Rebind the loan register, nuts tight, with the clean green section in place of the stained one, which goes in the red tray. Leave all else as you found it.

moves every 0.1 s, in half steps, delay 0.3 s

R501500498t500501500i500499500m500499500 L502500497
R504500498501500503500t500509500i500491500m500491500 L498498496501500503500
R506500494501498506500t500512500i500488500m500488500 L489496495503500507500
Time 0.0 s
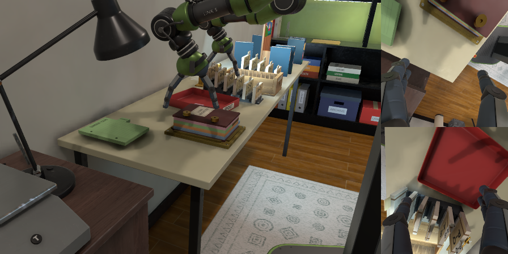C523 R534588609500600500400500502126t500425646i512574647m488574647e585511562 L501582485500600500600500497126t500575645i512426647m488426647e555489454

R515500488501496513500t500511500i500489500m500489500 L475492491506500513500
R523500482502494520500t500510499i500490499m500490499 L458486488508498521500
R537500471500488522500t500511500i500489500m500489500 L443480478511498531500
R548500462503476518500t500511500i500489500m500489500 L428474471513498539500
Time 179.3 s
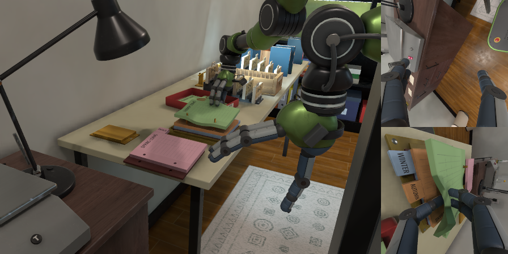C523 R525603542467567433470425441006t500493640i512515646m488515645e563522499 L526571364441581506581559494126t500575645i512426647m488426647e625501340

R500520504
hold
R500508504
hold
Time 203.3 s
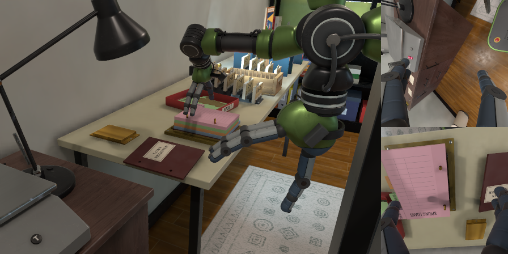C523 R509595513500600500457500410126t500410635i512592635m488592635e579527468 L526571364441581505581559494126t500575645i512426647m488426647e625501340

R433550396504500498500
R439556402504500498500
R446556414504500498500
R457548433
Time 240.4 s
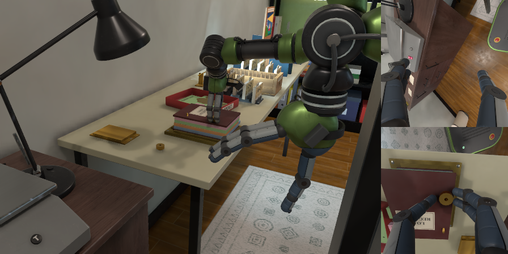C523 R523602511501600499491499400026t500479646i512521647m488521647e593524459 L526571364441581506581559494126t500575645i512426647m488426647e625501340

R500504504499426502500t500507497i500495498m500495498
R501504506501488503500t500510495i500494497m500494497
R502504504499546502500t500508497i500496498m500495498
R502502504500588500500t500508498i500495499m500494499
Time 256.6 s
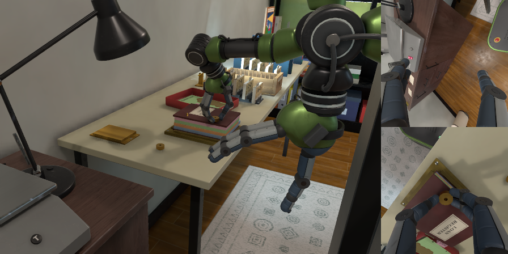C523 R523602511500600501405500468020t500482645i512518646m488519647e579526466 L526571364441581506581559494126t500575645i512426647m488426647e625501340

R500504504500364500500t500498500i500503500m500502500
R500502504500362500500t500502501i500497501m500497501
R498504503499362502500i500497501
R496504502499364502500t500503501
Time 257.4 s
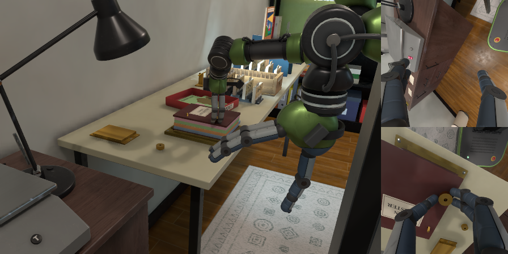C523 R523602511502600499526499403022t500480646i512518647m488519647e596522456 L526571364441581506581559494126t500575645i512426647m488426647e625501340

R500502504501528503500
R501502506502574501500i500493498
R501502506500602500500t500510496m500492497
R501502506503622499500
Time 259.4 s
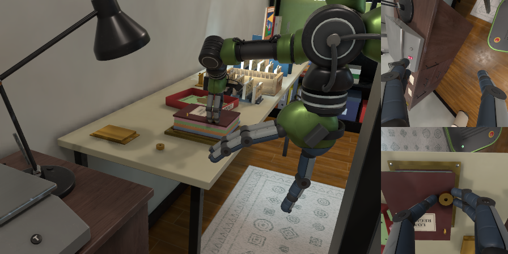C523 R523602511501600499476500403026t500478645i512520646m488522647e590525461 L526571364441581506581559494126t500575645i512426647m488426647e625501340

R500504504499414502500t500507497i500495498m500495498
R501504506499470502500t500511495i500492497m500492497
R501504506499530502500
R502502504499574502500t500508497i500494498m500493498
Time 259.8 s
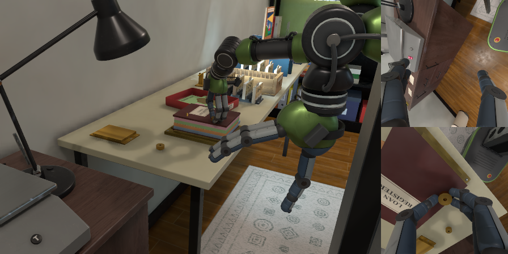C523 R522602511502600500552499414019t500481645i512517646m488518646e597522452 L526571364441581506581559494126t500575645i512426647m488426647e625501340

R502502504502602501500t500507498i500496499m500494498
R502502504502622501500t500508498i500495499
R502502504503634499500t500509497i500494498m500493498
R502502504501636498500t500510497m500492498
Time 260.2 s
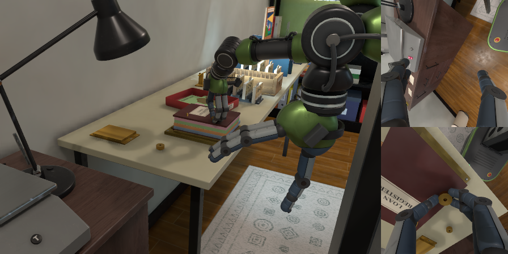C523 R522602511501600499532498405017t500482644i512516645m488517646e597522454 L526571364441581506581559494126t500575645i512426647m488426647e625501340

R501502503501636498500i500493498
R501502503501636498500t500507498i500495499m500493498
R501502503499638497500t500502499i500498499m500498499
R501502503499622497500t500499500i500501500m500501500
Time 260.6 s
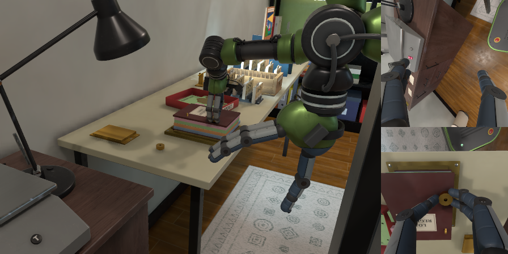C523 R523602511499600500446499416017t500483645i512516646m488518646e587525463 L526571364441581506581559494126t500575645i512426647m488426647e625501340

R501502503498546499500t500497500i500502500m500502500
R500502504498456499500t500496500i500503500m500503500
R498504506497392501500t500495500i500503500m500504500
R500504504497368501500i500503500
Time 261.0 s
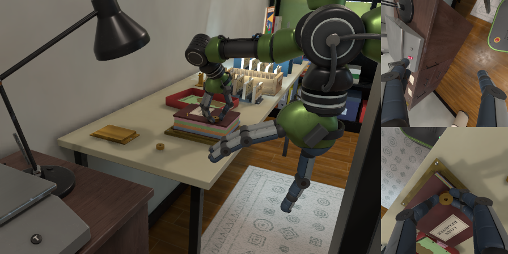C523 R523602511500600501405500468020t500482645i512518646m488519647e579526467 L526571364441581506581559494126t500575645i512426647m488426647e625501340

R498504503499364502500t500498500
R498502503499364502500t500503501i500496500m500495500
R498504503499362502500m500495500
R498504503499364502500m500495500
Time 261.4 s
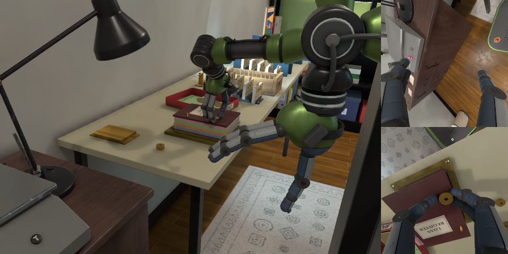C523 R523602511500600499448499415028t500477645i512521646m488523647e587525463 L526571364441581506581559494126t500575645i512426647m488426647e625501340

R498504503501378503500t500501500i500500501m500499500
R498504503501394503500t500504498i500498499m500497499
R500504504501410503500t500508497i500494498m500494498
R500504507501438503500t500511496i500492497m500492497
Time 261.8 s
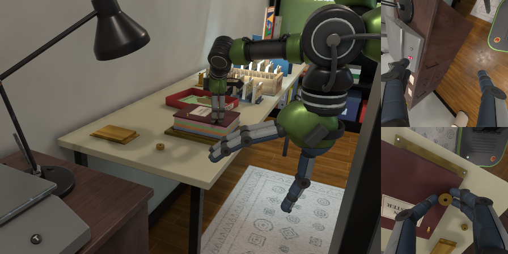C523 R523602511501600499517498401022t500480646i512518647m488519647e594523457 L526571364441581506581559494126t500575645i512426647m488426647e625501340

hold
R501502506499490502500t500510497i500493498m500491497
Ri500492498m500490497
Rt500506498i500495498m500493498
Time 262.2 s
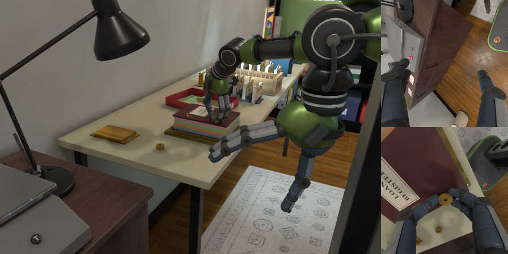C523 R522602511501600500561500421018t500483644i512516646m488518646e597521451 L526571364441581506581559494126t500575645i512426647m488426647e625501340

R501502506500504500500
R502502504498530499500
R502502504498560499500t500506498i500495499
R502502504500584500500
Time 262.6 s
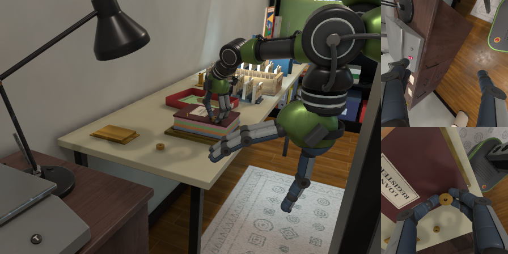C523 R522602511500600500563500422017t500483645i512516646m488518646e597521451 L526571364441581506581559494126t500575645i512426647m488426647e625501340

R501502506502604501500t500508497i500495499
R501502506502622501500t500509497i500495498m500492498
R501502506502634501500t500507498i500496499m500494499
R502502504501638498500m500494498
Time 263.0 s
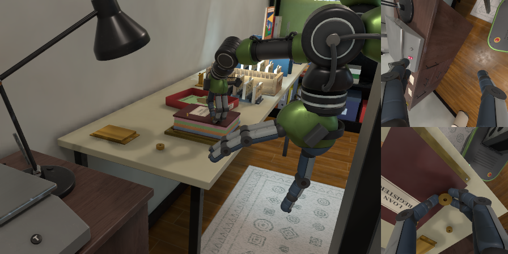C523 R523602511501600499532499405018t500482645i512515646m488517646e597522454 L526571364441581506581559494126t500575645i512426647m488426647e625501340

R501502503501636498500t500507497i500495498m500492497
R501502503499636497500t500506498i500495498m500493498
R501502503498636499500t500502499i500498499m500498499
R501502503498622499500t500499500i500501500m500501500
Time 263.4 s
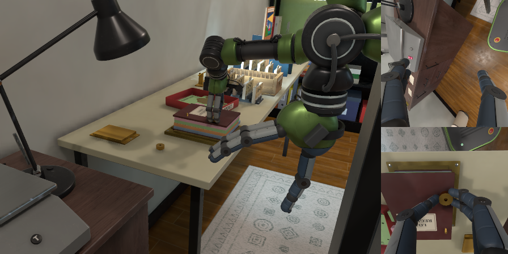C523 R523602511499600500446500416018t500483645i512516646m488518647e587525463 L526571364441581506581559494126t500575645i512426647m488426647e625501340

R501502503498546499500t500497500i500502500m500502500
R497502505498458499500t500496500i500503500m500503500
R496502507497394501500t500495500i500505500m500503500
R496504507497374501500t500495501i500507500m500504500
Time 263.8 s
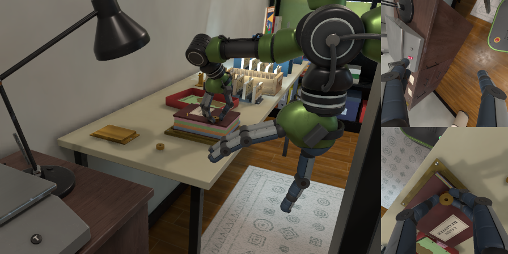C523 R523602511500600500405500467020t500482645i512517646m488520647e579526466 L526571364441581506581559494126t500575645i512426647m488426647e625501340

R500504504500394500500i500506500m500503500
R501504503500422500500i500503500
R499504502502444501500t500498500
R498504503500454500500
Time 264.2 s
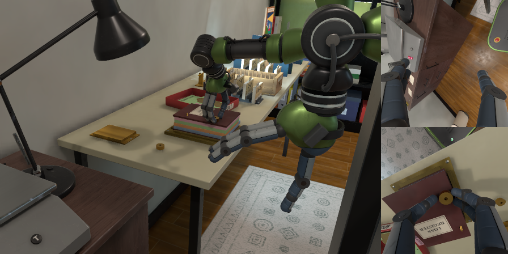C523 R523602512501600499443500418031t500476645i512523646m488524647e586525463 L526571364441581506581559494126t500575645i512426647m488426647e625501340

R498504503499456502500
R500504504499450502500t500504500i500496500m500495499
R499504502499424502500t500505500i500495500m500494499
R499504502500398500500m500494500
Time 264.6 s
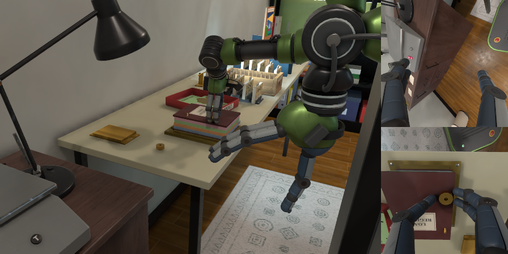C523 R523602512501600500469500405033t500475645i512524646m488525647e590525461 L526571364441581506581559494126t500575645i512426647m488426647e625501340

R499504502500390500500t500505500i500495500m500495500
R500504504500396500500t500504500i500495500m500496500
R501504506500414500500t500503499i500498499m500499499
R501504506500468500500t500506497i500496498m500497498
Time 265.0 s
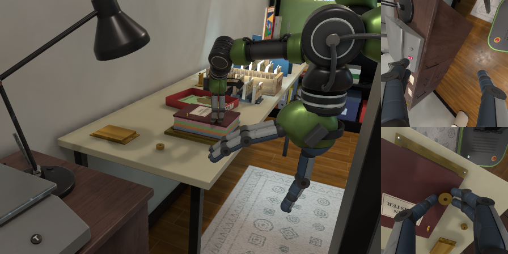C523 R522602511501600500525499403023t500479645i512520646m488519647e596522455 L526571364441581506581559494126t500575645i512426647m488426647e625501340

R501504506500528500500t500510495i500494497m500494497
R502504504500574500500t500508497i500495498m500495498
R503502507500602500500t500509497i500495499m500494498
R504500505502622501500
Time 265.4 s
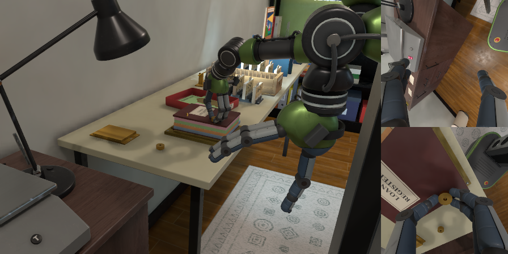C523 R522602511501600500550499413018t500482644i512517645m488517646e597522453 L526571364441581506581559494126t500575645i512426647m488426647e625501340

R504500505503634499500i500495499m500493498
R500502504500472500500t500509497
hold
hold
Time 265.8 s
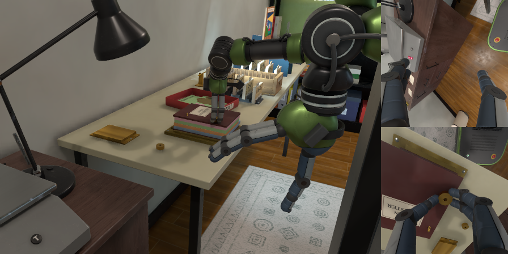C523 R523602511499600499485499401018t500482644i512516646m488517646e593524459 L526571364441581506581559494126t500575645i512426647m488426647e625501340

R502502504
hold
R502502504500498500500t500513495i500490497m500491497
Rt500521490i500484493m500484493
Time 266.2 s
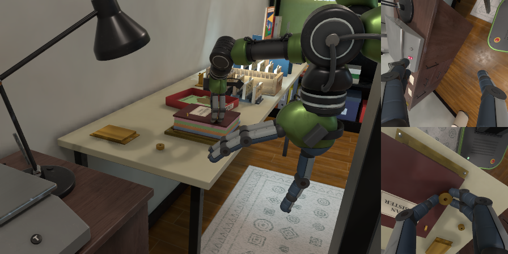C523 R522602511500600499515499401017t500483644i512517646m488516646e595523456 L526571364441581506581559494126t500575645i512426647m488426647e625501340

R502502504503498499500t500522489i500483493m500483493
Rt500523489i500482492m500481492
R502500504t500522490i500482493
hold
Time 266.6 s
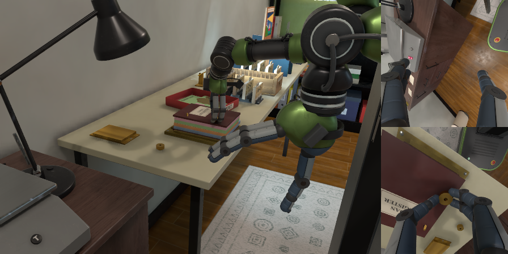C523 R522603511500600499516499401016t500484644i512516646m488516645e596523456 L526571364441581506581559494126t500575645i512426647m488426647e625501340

hold
R502500504500514500500
R502500504500530500500
R502500504500544500500
R502500504500546500500
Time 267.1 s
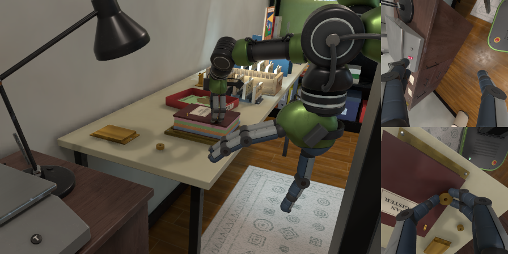C523 R522602511500600500517500401015t500484644i512516646m488516645e596523456 L526571364441581506581559494126t500575645i512426647m488426647e625501340

R502500504500548500500
R502502504500546500500
R501502503500538500500
R501502503500526500500
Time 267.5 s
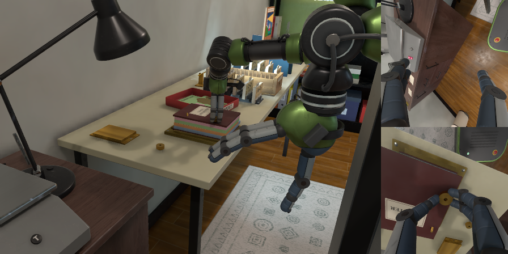C523 R523602511500600500495500400015t500484644i512515645m488516645e594523458 L526571364441581506581559494126t500575645i512426647m488426647e625501340

R501502503500520500500
R501500503500516500500
R501502503500516500500
R501502503498516499500
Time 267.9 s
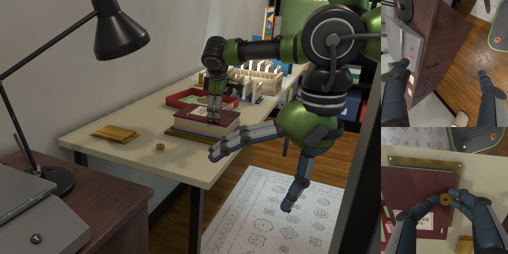C523 R523602511500600500471500404015t500484644i512515645m488516645e591524461 L526571364441581506581559494126t500575645i512426647m488426647e625501340

R501502503498518499500
R501502503500518500500
R501502503500518500500
R501500503500516500500
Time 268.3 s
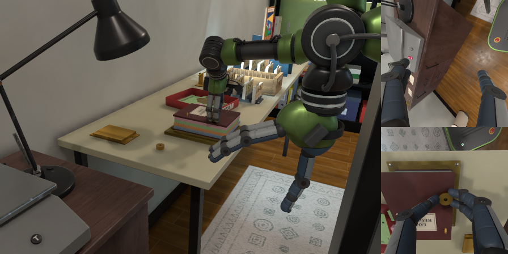C523 R523602511500600500462500408015t500484644i512515645m488516645e590525461 L526571364441581506581559494126t500575645i512426647m488426647e625501340

R502500504500516500500
R502500504500516500500
R501502503500518500500
R501502503500518500500
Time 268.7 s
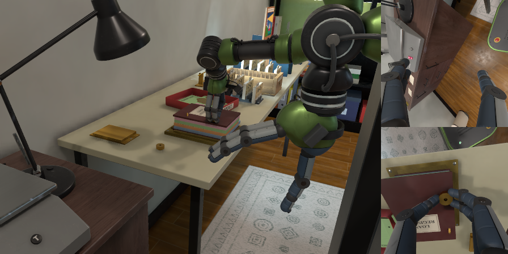C523 R523602511500600500453500412015t500484644i512515645m488516645e588525462 L526571364441581506581559494126t500575645i512426647m488426647e625501340

R501502503500518500500
R501502503500516500500
R501502503498516499500
R501502503498518499500
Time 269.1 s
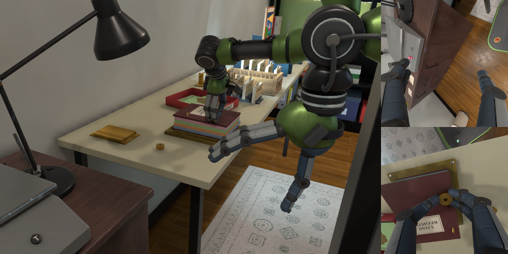C523 R523602511499600500446500416015t500484644i512515645m488516645e587525463 L526571364441581506581559494126t500575645i512426647m488426647e625501340

R501500503500518500500
R501500503500518500500
R502502504500496500500
hold
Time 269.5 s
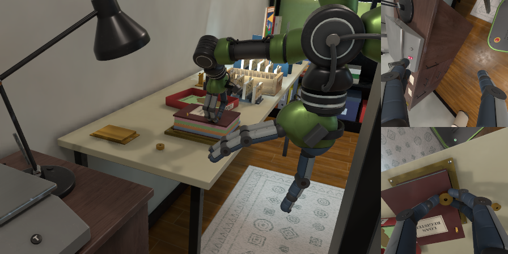C523 R523602511500600500438500421015t500484644i512515645m488516645e586525463 L526571364441581506581559494126t500575645i512426647m488426647e625501340

hold
hold
hold
Rt500514494i500489495m500487495
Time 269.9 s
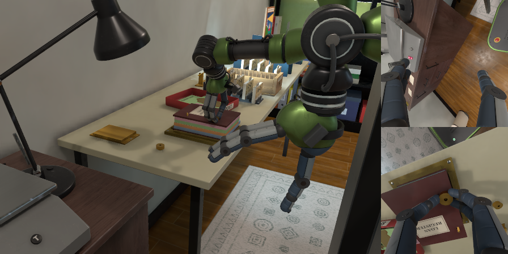C523 R523602511500600500437500422015t500484644i512515646m488516645e586526463 L526571364441581506581559494126t500575645i512426647m488426647e625501340

Rt500503499i500497499m500497499
Rt500499500i500501500m500501500
Rt500498500i500502500m500502500
Rt500497500i500503500m500503500
Rt500494500i500506500m500504500
Rt500493501i500508500m500506500
Rt500494501i500508500m500507500
Rt500496501i500504501m500504501
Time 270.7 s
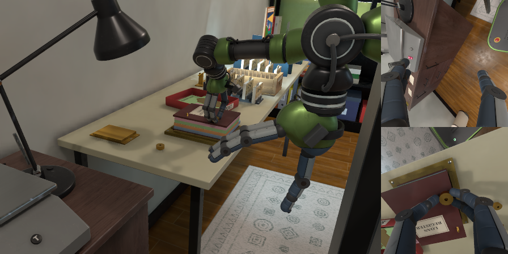C523 R523602511500600500437500422022t500481644i512519646m488520646e586525463 L526571364441581506581559494126t500575645i512426647m488426647e625501340

hold
hold
Rm500499500
R498504503500492500500
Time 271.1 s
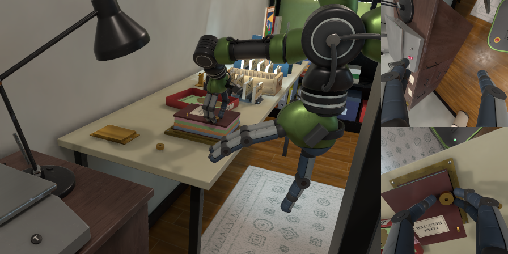C523 R523602511500600500437500422036t500474645i512526647m488527647e586525463 L526571364441581506581559494126t500575645i512426647m488426647e625501340

R498504503500470500500
R498502503500456500500
R499502502500464500500
hold
R501504503500494500500
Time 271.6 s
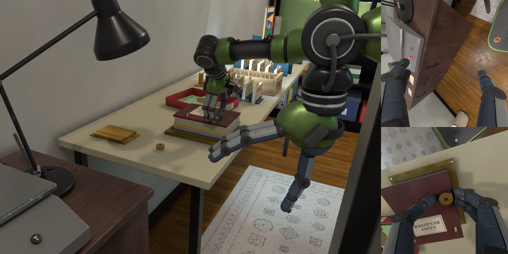C523 R523602511500600500449500414036t500474645i512526647m488526647e588525462 L526571364441581506581559494126t500575645i512426647m488426647e625501340

hold
hold
R500494504
R499482502
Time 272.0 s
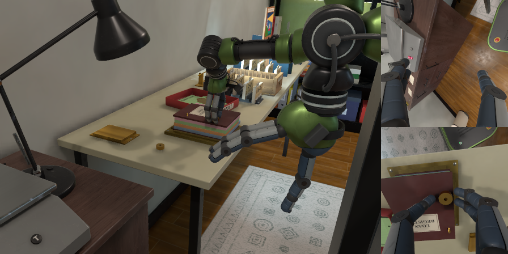C523 R523602511500600500456500410036t500474645i512526647m488526647e589525462 L526571364441581506581559494126t500575645i512426647m488426647e625501340

R496468500
R488462497
R465472487
R440490476
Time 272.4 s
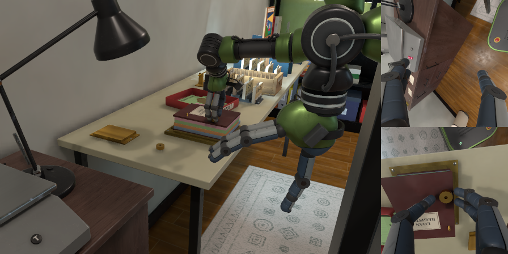C523 R523600511500600500456500410036t500474645i512526647m488526647e589525462 L526571364441581506581559494126t500575645i512426647m488426647e625501340

R413506461
R399516455
R391526452
R391536455
